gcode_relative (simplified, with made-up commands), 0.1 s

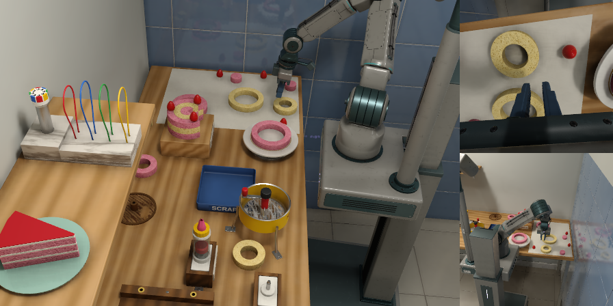R 339 -298 940, 12 1 -99, -5 100 0, 17. Base. Camera 295 1381 2095, 10 -74 -66, -99 -16 3

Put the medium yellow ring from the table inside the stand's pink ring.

G91 G1 X-6.2 Y-9.4 Z-12.0 A-0.3 B3.7 C0.6 S17.4
